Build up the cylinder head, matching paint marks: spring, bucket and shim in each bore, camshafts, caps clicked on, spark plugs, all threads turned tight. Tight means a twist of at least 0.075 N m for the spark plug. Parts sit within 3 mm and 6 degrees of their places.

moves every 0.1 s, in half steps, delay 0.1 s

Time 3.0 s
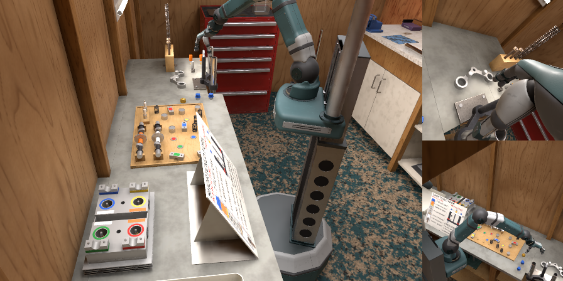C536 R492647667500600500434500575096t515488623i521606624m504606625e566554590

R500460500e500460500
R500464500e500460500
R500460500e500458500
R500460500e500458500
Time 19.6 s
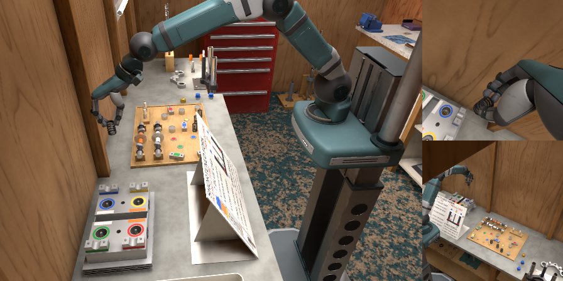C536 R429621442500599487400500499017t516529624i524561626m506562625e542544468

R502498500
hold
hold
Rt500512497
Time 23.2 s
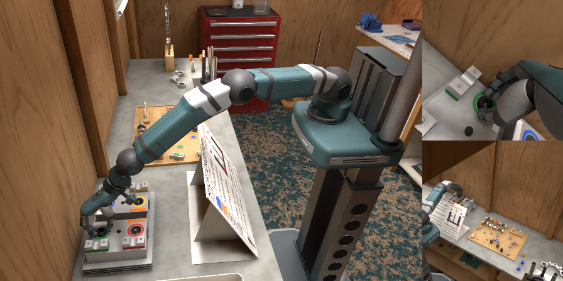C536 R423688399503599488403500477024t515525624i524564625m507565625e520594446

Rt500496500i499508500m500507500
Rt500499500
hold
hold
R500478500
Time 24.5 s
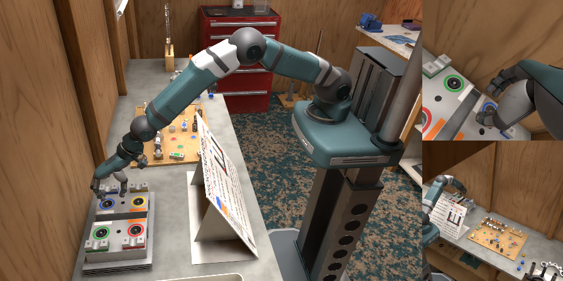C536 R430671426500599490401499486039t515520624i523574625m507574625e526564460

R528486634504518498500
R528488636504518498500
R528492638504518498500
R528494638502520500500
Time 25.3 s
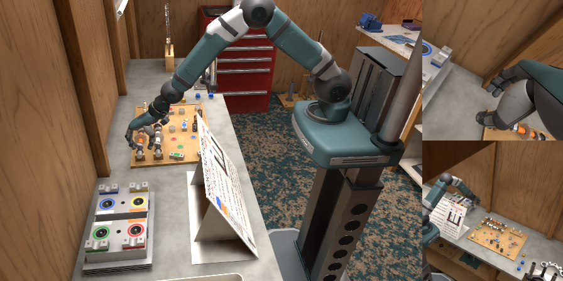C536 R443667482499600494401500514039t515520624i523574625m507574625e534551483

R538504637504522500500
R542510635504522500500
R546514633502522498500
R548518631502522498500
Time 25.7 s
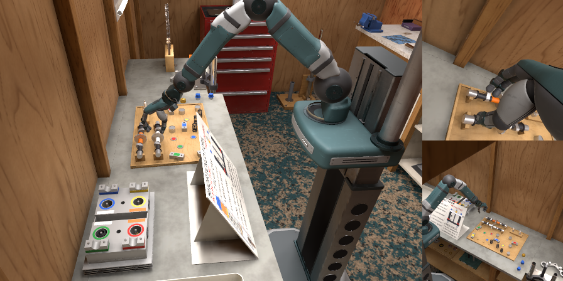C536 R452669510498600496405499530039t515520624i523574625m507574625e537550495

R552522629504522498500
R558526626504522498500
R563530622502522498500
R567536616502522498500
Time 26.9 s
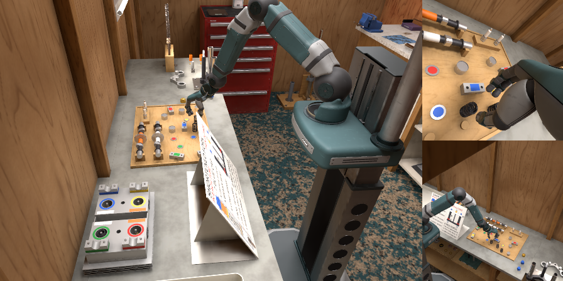C536 R485688565500600500423500563039t515520624i523574625m507574625e543558523

R500500502
R500502502
R498516496
R497532490500498500500
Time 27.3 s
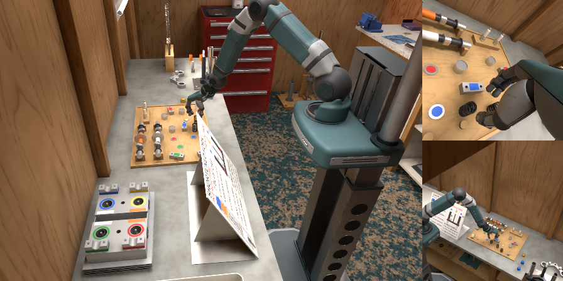C536 R485688565500600500422500563039t515520624i523574625m507574625e543559523

R497540490
R498540492500498500500
R500534494
R500526496
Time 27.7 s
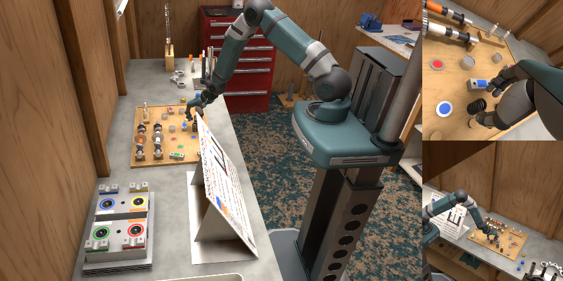C536 R485697564500600500422500562039t515520624i523574625m507574625e540565525

R498514500
hold
R500500500
Rt500505500i500495500m500496500
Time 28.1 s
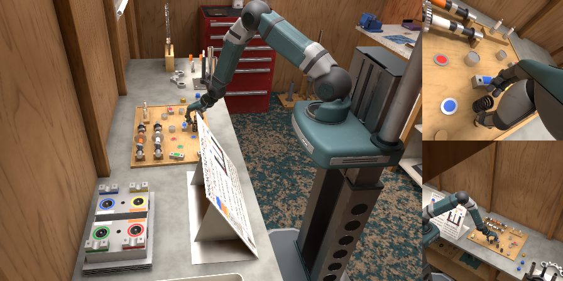C536 R485699563500600500422500562039t515520624i523574625m507574625e539567525

hold
Ri500495500m500496500
Rt500504500i500495500m500496500
Ri500495500m500496500
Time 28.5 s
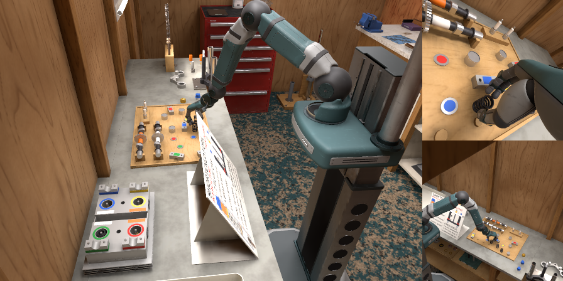C536 R485699563500600500422500562028t515525624i523568625m507569625e539567525

Rt500503500i500495500m500496500
Rt500503500i500495500m500496500
Rt500504500i500495500m500496500
Rt500499500i500499500m500496500
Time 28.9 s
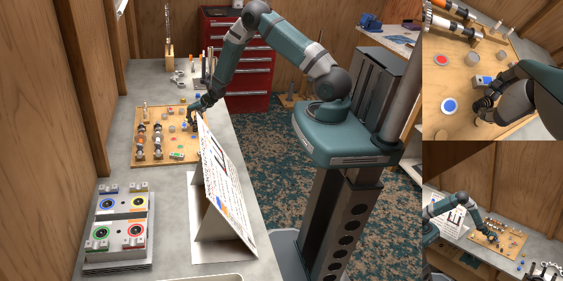C536 R485699563500600500422500562021t515527624i524562626m507564625e539567525

Rm500495500
Rt500505499i500496499m500499500
Rt501512498i499494499m499498499
Rt500510498i500496499m500500499
Rt501509498i499495499m500498499
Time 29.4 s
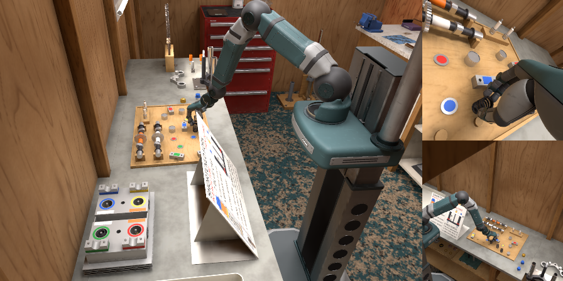C536 R485699563500600500422500562019t515528624i524562626m506563625e539567525

Rt501509498i499494498m500497498
hold
hold
R500476500t501510498
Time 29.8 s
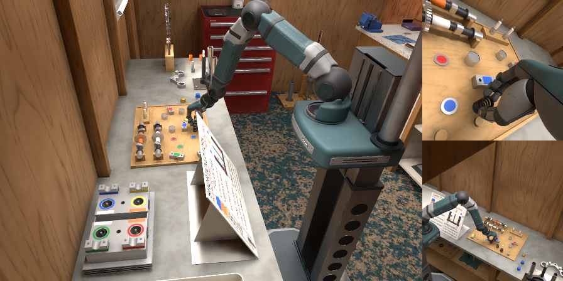C536 R485699563500600500422500562018t515529624i524561626m506563625e539567525

R496452494500498500500
R476438472500492500500t502510497i499494498m500497499
R453436445500486500500
R433436424500480500500t502510497i499493498m500496499
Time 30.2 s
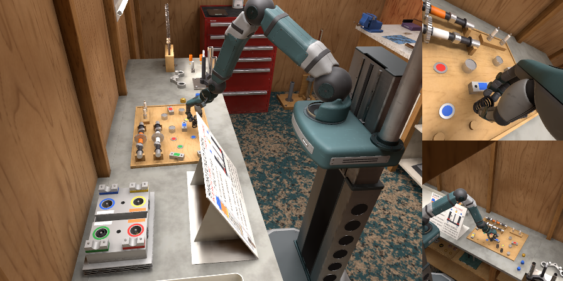C536 R481689559500600500419500559018t515529624i524562626m506563625e541558519

R425440409500476500500
R424444399500476500500
R426448395500476500500t501512497i498492497
R429452389500476500500
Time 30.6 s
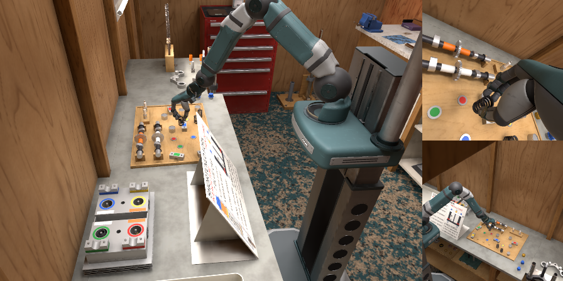C536 R466677540500600501410500544018t515529624i524562626m506563625e539552506

R433454386498476500500
R435456382498476500500t502512497m500495498
R439462380500476500500
R441466376500476500500
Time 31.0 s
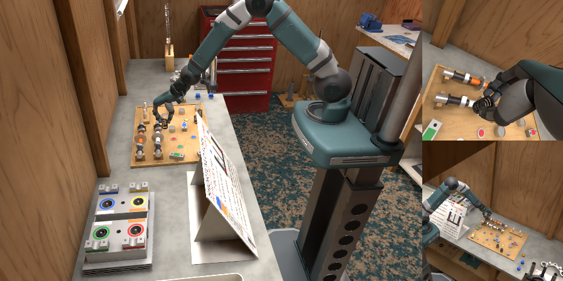C536 R452667517500600500404500527018t515529624i524561625m507563625e537549495

R446472372500476500500
R450480371500476500500
R454486369500476500500
R456494367500476500500
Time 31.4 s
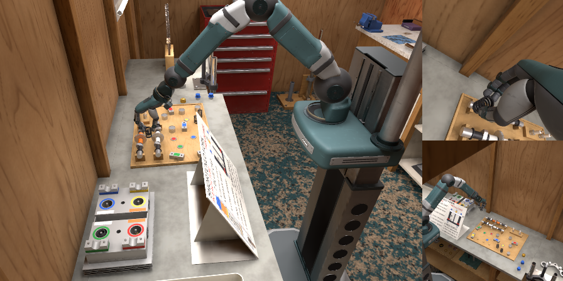C536 R441662491500600500400500509018t515529624i524561625m507562625e534550484

R458502365500478502500
R460512365498478502500
R462522367500478500500
R460530371500480500500
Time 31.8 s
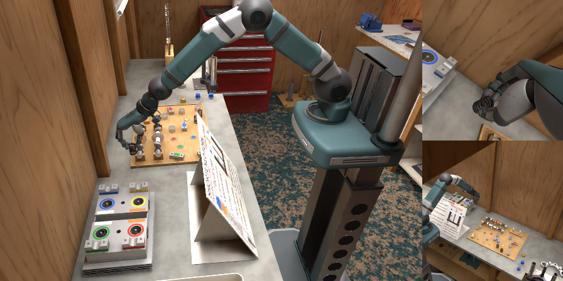C536 R432663463500600500400500492018t515529624i524561625m507562625e529557472

R460538373498482502500
R459544385498484502500
R462546399500486502500
R471540424500490500500
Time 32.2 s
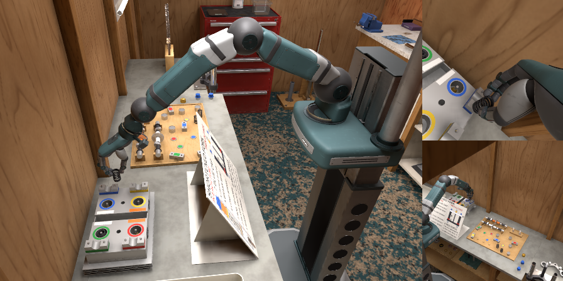C536 R422673435500600500403500478018t515529624i524561625m507562625e522572461

R479530449500494500500
R487514475
R496504492
R500500498500500502500
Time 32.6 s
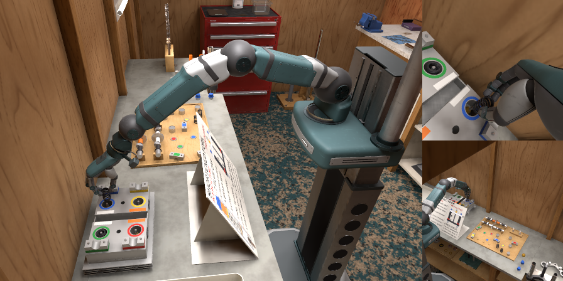C536 R419677428501600500403501475018t515529624i524561625m507562625e520579458

R500500500500500502500
hold
hold
R500504500
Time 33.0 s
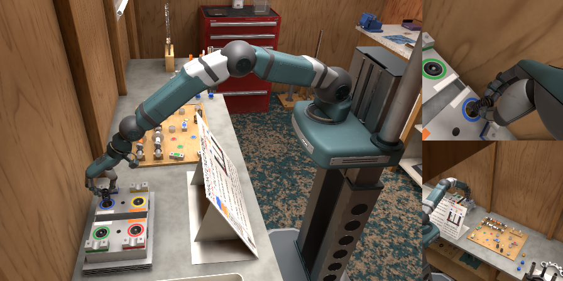C536 R419677428500600500403500475018t515529624i524561625m507562625e520579458

R498512500
R498516500
R500520500
R500522500
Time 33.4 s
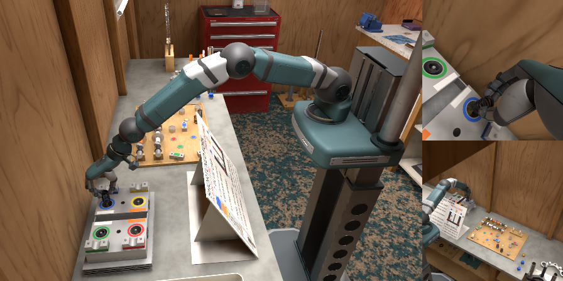C536 R419679428500600500403500475018t515529624i524561625m507562625e519581458

R500522500
R500524500
R500524500
R500524500
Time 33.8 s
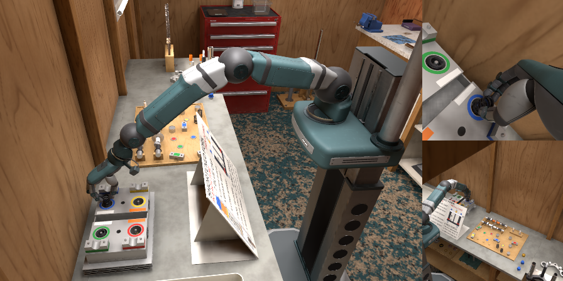C536 R419684428500600500403500475018t515529624i524561625m507562625e518585458

R500522500t502509498i499494499m500497499
R500514500t501503500i500498500m500499500
R500504500t500499500i500501500m500501500
Rt500497500i500503500m500503500
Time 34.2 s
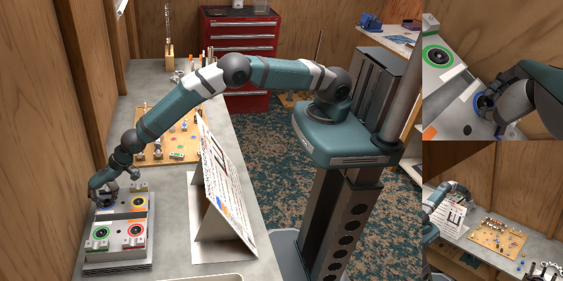C536 R419688428500600500403500475019t516528624i524562626m507563625e518587458

Rt500495500i500505500m500505500
Rt500493500i500510500m500509500
Rt500496500i500510499m500506500
Ri499508499
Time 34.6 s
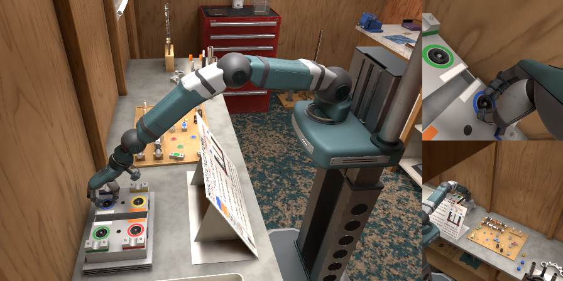C536 R419688428500600500403500475032t515522624i524569626m507570625e518587458

Ri500502500
Ri500499500
hold
Ri500498500
hold
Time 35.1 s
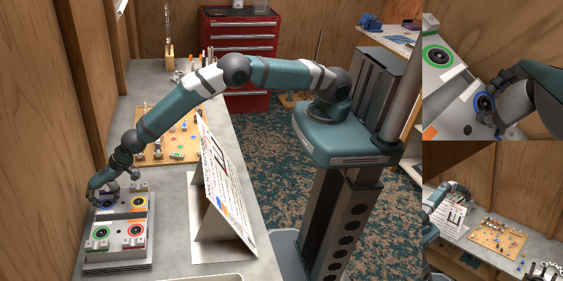C536 R419688428500600500403500475035t515521624i524572625m507571625e518587458

hold
R500476502
R504452506t500498500i500503500m500503500
R514438529500504500500
R527438558500508500500
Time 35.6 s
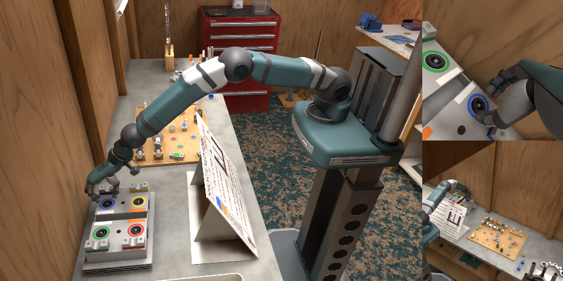C536 R420680431500600500403500476038t515520624i524574625m507574625e520580459

R539450591500512500500
R547468613500516498500
R550480625500520498500
R548486629500520498500
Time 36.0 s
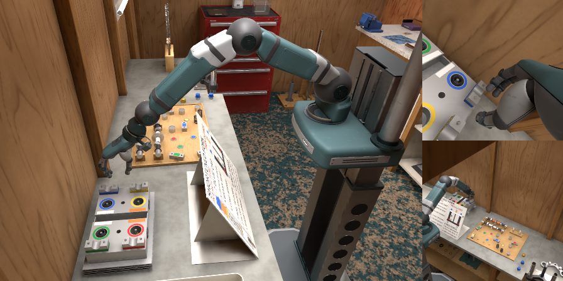C536 R430672452499600500401499487040t515520624i524575625m507574625e525563469

R546492631500522498500
R544498633500522498500
R544502635502522500500
R544504635502524500500
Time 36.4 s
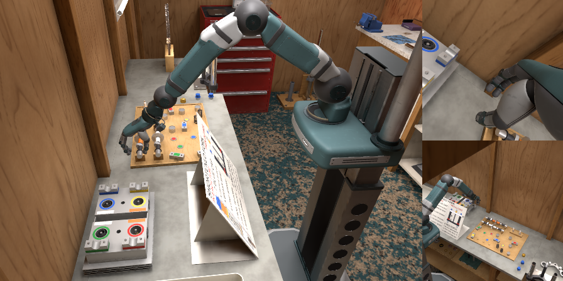C536 R441671483499600500400499506040t515519624i524575625m507574625e530555481

R542508635500524498500
R542512635500524498500
R542516635500524500500
R544518633500526500500
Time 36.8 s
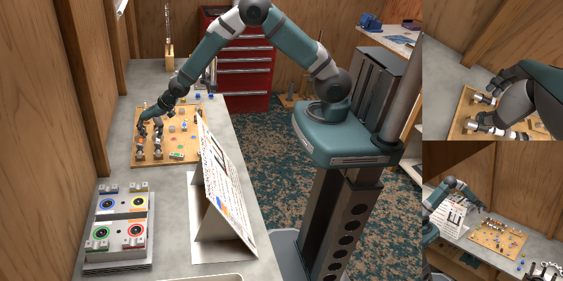C536 R448673507500600500402500522040t515519624i524575625m507574625e533554493

R546520633500526500500
R548522631500524500500
R550522631502524500500
R552524629500524500500
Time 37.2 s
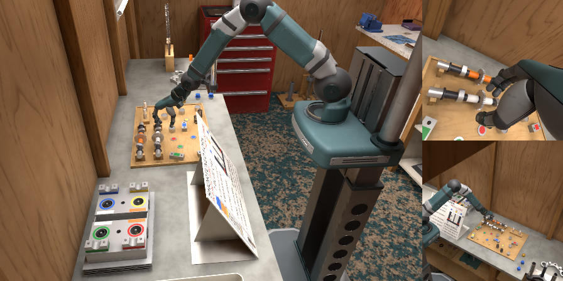C536 R458678535500600500408500540040t515519624i524575625m507574625e535555505

R556524628500526500500
R560526626500526500500
R567526622500524500500
R571524619502524500500
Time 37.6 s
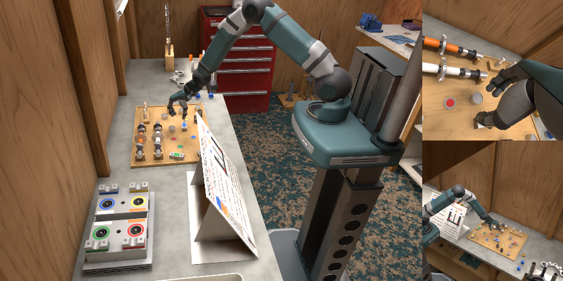C536 R470683560500600500418500557040t515519624i524575625m507574625e539560518

R573522609502524500500
R572520595500522500500
R560514570500516500500
R545508549502512500500
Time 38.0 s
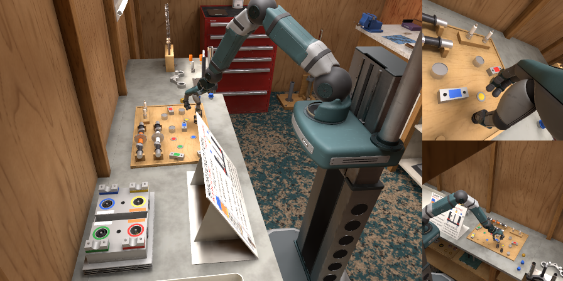C536 R484688580500600500427500569040t515519624i524575625m507574625e545563528

R524504528
R509502511
hold
hold
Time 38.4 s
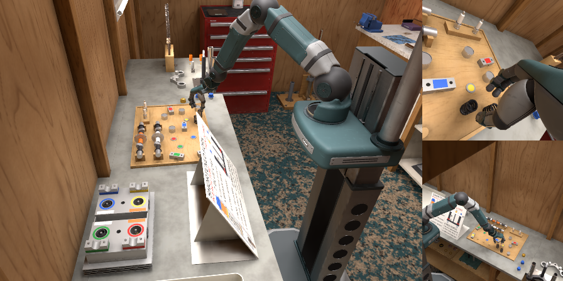C536 R487688583500600500429499571040t515519624i524575625m507574625e546563530

R496516496
R493532492500498500500
R493540492
R494538494500498500500
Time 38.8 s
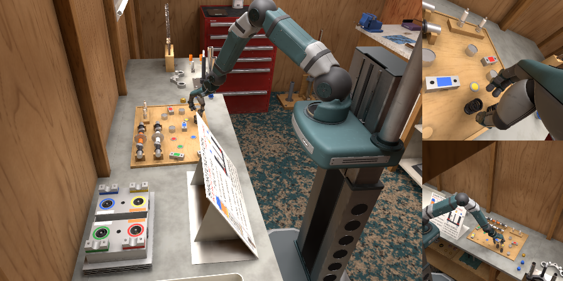C536 R486694582500600500428500570040t515519624i524575625m507574625e544567531

R498534496
R500528498
R500514500
R500504500
